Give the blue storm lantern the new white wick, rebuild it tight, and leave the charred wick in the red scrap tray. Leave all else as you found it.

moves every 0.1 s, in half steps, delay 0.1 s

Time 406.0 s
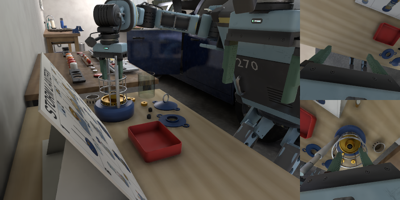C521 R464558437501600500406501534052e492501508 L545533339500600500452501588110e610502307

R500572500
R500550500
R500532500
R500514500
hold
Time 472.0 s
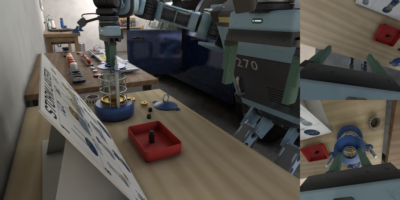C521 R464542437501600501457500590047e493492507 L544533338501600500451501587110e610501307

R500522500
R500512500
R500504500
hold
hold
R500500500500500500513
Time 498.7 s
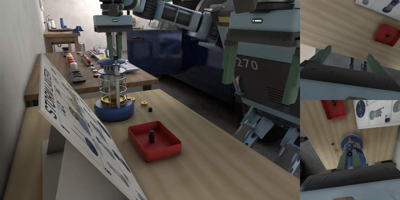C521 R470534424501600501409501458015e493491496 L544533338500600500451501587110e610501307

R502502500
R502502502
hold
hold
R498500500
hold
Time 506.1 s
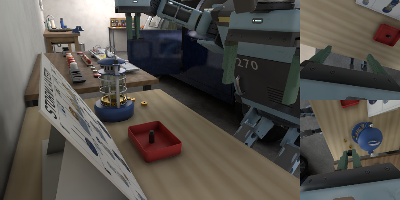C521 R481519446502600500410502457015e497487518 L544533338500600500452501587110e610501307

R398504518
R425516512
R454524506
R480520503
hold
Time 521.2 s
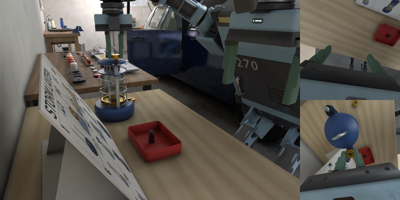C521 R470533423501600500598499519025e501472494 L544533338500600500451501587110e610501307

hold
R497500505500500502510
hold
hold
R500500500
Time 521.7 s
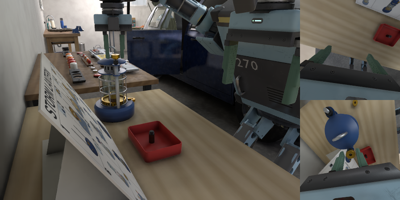C521 R470533424500600500598500518035e501472494 L544533339500600500452501587110e610501307

R502500498502490500500
R502500498502452498500e486526504
R500502500500410498500
R498502502500390500500
R500500500500386500500
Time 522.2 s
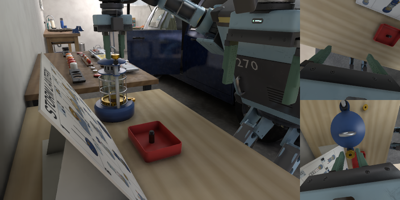C521 R470533424501600500581499559035e499476494 L544533338501600500452501587110e610501307

R500500500500386500500
R500500500500386500500e494512503
R500500500500386500500
R500500500500386500500
R500502500500386498500
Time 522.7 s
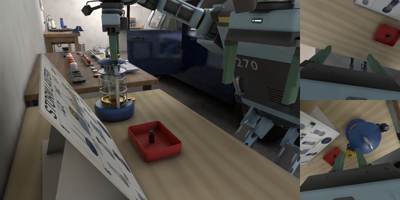C521 R470533424501600500489500599035e496481495 L544533338500600500452501587110e610501307

R500500500500386498500
R500500500500388500500e496510501
R500500500500388500500e500500500
R500500500500388500500
R500500500500388500500
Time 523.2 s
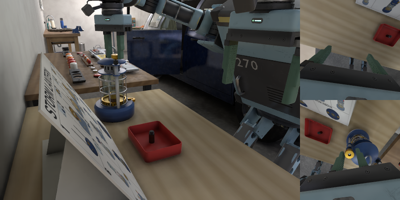C521 R470533424501600501408501540035e495484496 L544533338500600500452501587110e610501307

R500502500500386500500e496512501
R500500500500386500500
R500500500500386500500
R500500500500386498500
R500502500500384498500e498506498
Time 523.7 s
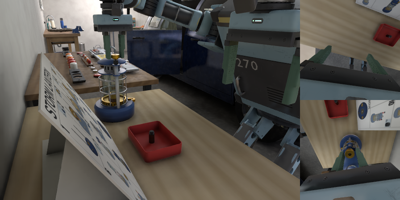C521 R470533424500600501419501441035e494488496 L544533338500600500451501587110e610501307

R500500500500384500500
R502498500500386500500
R502500500500386500500
R500502500500386500500
R500502500500386500500
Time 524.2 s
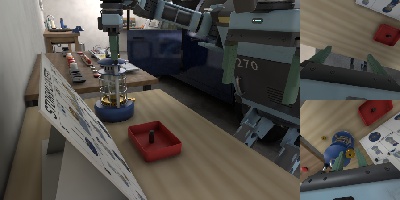C521 R470533424500600500512500401035e493491496 L544533338500600500452501587110e610501307

R500500500500386500500e498506498
R500500500500390500465
R500500500500428500500
R500500500500472500500
hold
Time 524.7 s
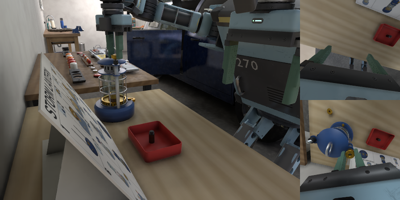C521 R470533424500600500582500443025e492493496 L544533338500600500452501587110e610501307

R498500500502504500500
R498500500502542500500
R498500500500588500500
R498500500500612500500e504484501
R498500500500616500500
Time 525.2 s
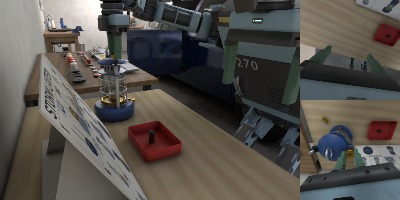C521 R470533424501600500553500415025e492493495 L544533338500600500452501587110e610501307

R498500500500616500500
R498500500500616500500
R498500502500616500500
R498500502500616500500e504484499
R498500500502618500500
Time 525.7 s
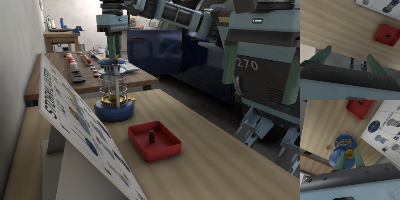C521 R470533424501600500453500412025e493490496 L544533338500600500451501587110e610501307

R498500502502618500500
R498500502502616500500
R498500502502616500500e506482499
R498500502502616500500
R498500502502616500500
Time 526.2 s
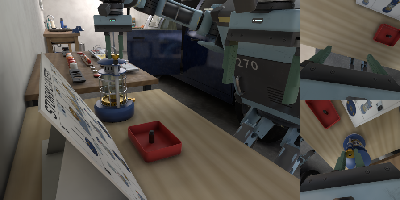C521 R470533424501600500400501498025e494486496 L544533338500600500451501587110e610501307

R498500502502616500500
R498500502502616500500e508482497
R498500502502616500500
R498500502502616500500
R498500502502616500500
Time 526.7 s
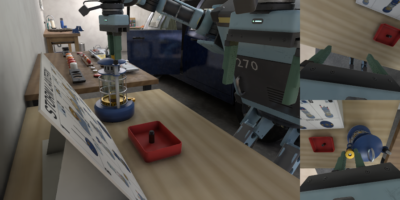C521 R470533424501600500449501586025e496483496 L544533338501600500451501587110e610501307

R498500502502616500500e510478497
R498500502502616500500
R498500502500616500500
R498500502500614500500
R498500502500616500500e511476492
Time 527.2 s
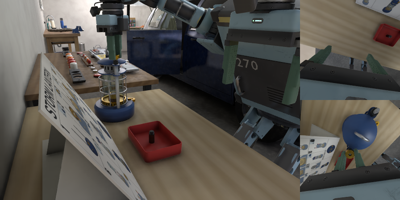C521 R470534424501600500550500586025e498478495 L544533338500600500452501587110e610501307

R498500502500616500500
R496500503500610500500
R496500503500574500500
hold
hold
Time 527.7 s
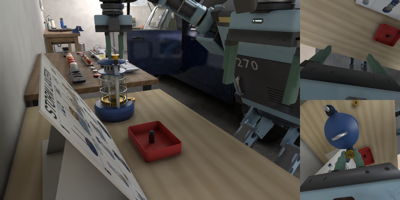C521 R470534424501600500598499520025e500473494 L544533338500600500452501587110e610501307

hold
R498500502500502500510
hold
hold
hold
R500498498500478500500e494512501
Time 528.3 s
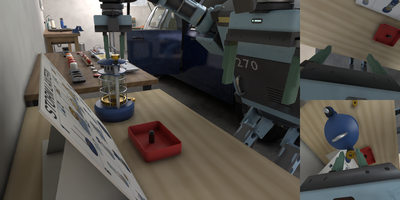C521 R470534424501600500598499518035e500473494 L544533339501600500452501587110e610501307

R500500498500434500500
R500502500500400500500
R500500500500388500500
R500500500502386500500
R500500500500384500500
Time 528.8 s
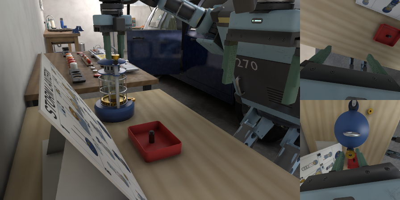C521 R470534424501600500569499573035e498478495 L544533339501600500452501587110e610501307

R500502500500384500500
R500500500500386500500
R502500500500386500500
R500500500500386500500
R500502500500386500500e496508501
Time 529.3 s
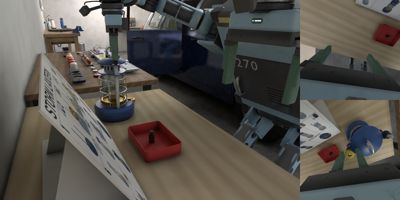C521 R470533424501600500470500595035e495483496 L544533338500600500452501587110e610501307

R500500500500388500500e500498500
R500500500500390500500
R500502500500388500500
R500500500500386498500
R500500500502386500500e498508498
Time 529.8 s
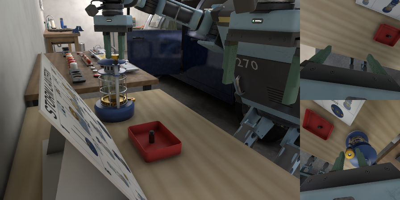C521 R470534424501600500403500523035e494486496 L544533338501600500452501587110e610501307

R500500500500386500500
R502500500500386500500
R500500500500386500500
R500500500500386500500
R500500500500386498500e498506498
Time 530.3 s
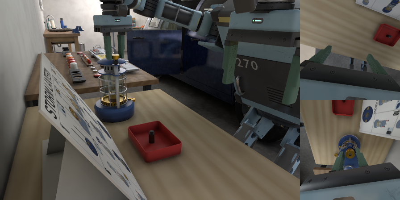C521 R470534424500600500432500427035e493489496 L544533338500600500451501587110e610501307

R500502500502384498500
R500500498500384500500
R500500500500386500500
R500500502500386500500
R500500500500386500500e498508498
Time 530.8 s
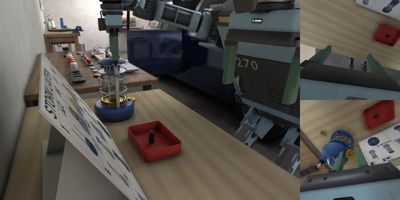C521 R470534424501600500531500405035e492492495 L544533338500600500452501587110e610501307

R500500500500402500465
R500500500500446500500
hold
hold
R500502500500518500500
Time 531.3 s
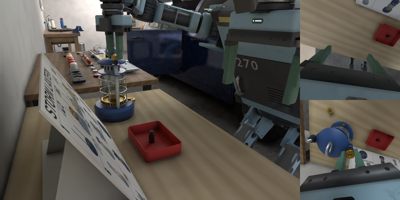C521 R470533424500600500583500444025e492494495 L544533338500600500451501587110e610501307

R500502500500560500500
R498502500500598500500e504484501
R498502500500612500500
R498502500500614500500
R498502500500616500500
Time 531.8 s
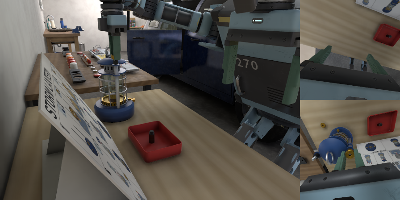C521 R470534424501600500536500407025e493492496 L544533338500600500451501587110e610501307

R498502502500616500500
R498502502500614500500e504484501
R498502502500614500500
R498502502502616500500
R498500502502616500500
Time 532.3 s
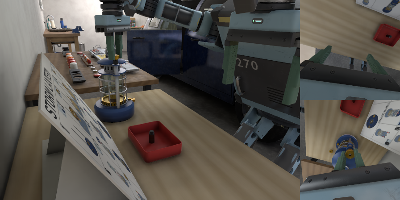C521 R470534424501600500437501423025e493489496 L544533338500600500451501587110e610501307

R498500502502614500500
R498500502502614500500e506484499
R498500502502616500500
R498500502502616500500
R498500502502614500500
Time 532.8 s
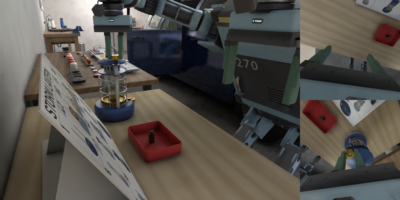C521 R470534424501600500402501517025e494486496 L544533338500600500452501587110e610501307

R498500502502614500500e508480499
R498500502500616500500
R498500502500616500500
R498500502502614500500
R498500502502614500500
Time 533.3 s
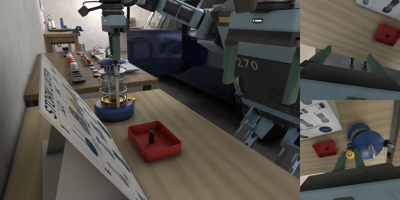C521 R470534424501600500467500594025e496482496 L544533338500600500452501587110e610501307

R498500502502616500500e510480497
R498500502502616500500
R498500502502614500500
R498500502502614500500
R498500502500614500500e511476492
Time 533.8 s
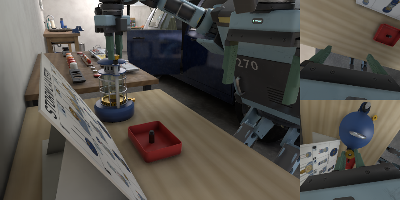C521 R470534424501600500566499575025e498478495 L544533338500600500452501587110e610501307

R498500502500598500500
R498500502502554500500
R498500502502518500500
hold
hold
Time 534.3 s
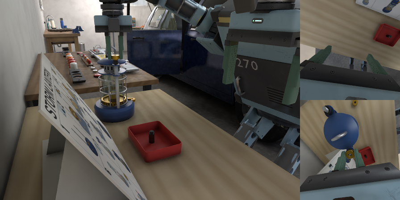C521 R470534424501600500598499519025e500474494 L544533338500600500451501587110e610501307

R498500502500498500510
hold
hold
hold
R500500498502482500500
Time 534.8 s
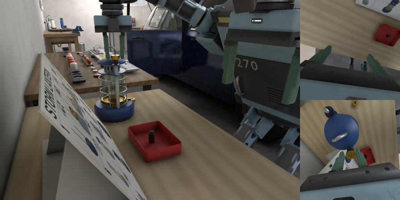C521 R470534424501600500598499519035e500474495 L544533339501600500452501587110e610501307

R500500498502438500500
R500500500500400500500
R500500502500384500500
R500500500500382500500e492516503
R500500500500382500500
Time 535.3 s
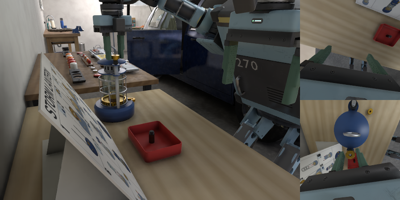C521 R470534424501600500569499573035e498478495 L544533339501600500452501587110e610501307

R500500500500382498500
R500502500500382498500
R500502500500382500500e494512501
R500500500500382500500
R502498500500382500500
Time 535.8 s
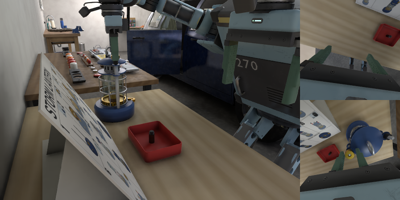C521 R470534424501600500467500595035e496482496 L544533338500600500451501587110e610501307

R500502500500382500500
R500500500500382500500
R500500500500382498500e496512501
R500500500500382498500
R500502500500382500500
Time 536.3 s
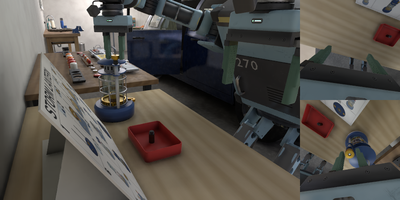C521 R470534424501600501401501515035e494486496 L544533338501600500452501587110e610501307

R500502500500382500500
R500500500500380500500e498506498
R500500498500400500465
R502498500500444500500
R502500500
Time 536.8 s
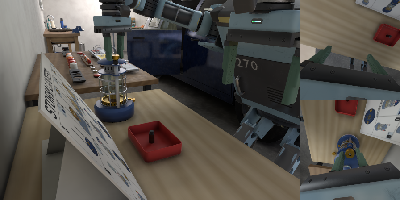C521 R470534424500600501438501422030e493489496 L544533338501600500451501587110e610501307

hold
R500500500500516500500
R500500500500554500500
R500500500500588500500
R500500500500602500500
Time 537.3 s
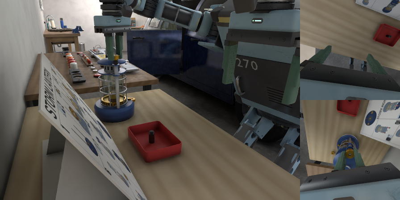C521 R470534424500600501431501428025e493489496 L544533338500600500451501587110e610501307

R500500500500602500500e504488501
R500500500500602500500
R500500500500602500500
R498500500500602500500e506482497
R498500500500602500500
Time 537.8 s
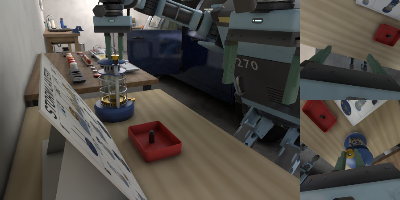C521 R470534424501600501401501513025e494487496 L544533338500600500452501587110e610501307

R498500500500604502500
R498500500500604502500
R498500500500602502500
R498500500500600502500
R496500501500592502500e508482499
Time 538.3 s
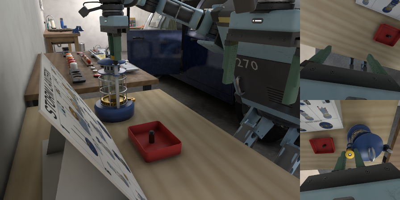C521 R470534424501600500453501588025e495483496 L544533338500600500452501587110e610501307

R496500501500584502500
R496502503500582502500
R496502503502582502500
R496502503502582502500
R496502503500570502500
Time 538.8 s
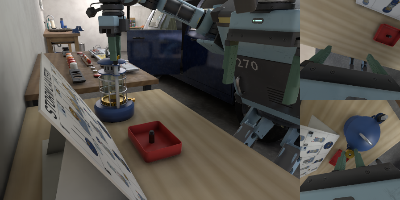C521 R470534423501600500529500596025e497480495 L544533338500600500451501587110e610501307

R496502503500542500500
hold
hold
R502502500502502500517
R502500500
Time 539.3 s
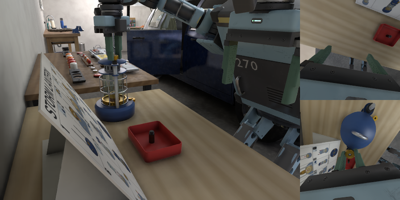C521 R470534424501600500558500582025e497479495 L544533339501600500452501587110e610501307

hold
R502496500
R500480500
R501460504e510478503
R505438523500492500500
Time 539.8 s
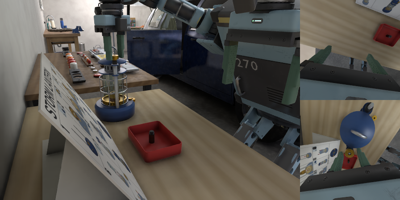C521 R470533424501600501558499581042e498478495 L544533338501600500452501587110e610501307

R511430549500486500500
R517454580500484500500
R520482600500484500500
R521500610500484498500e509528610
R521508610500484498500e511542609
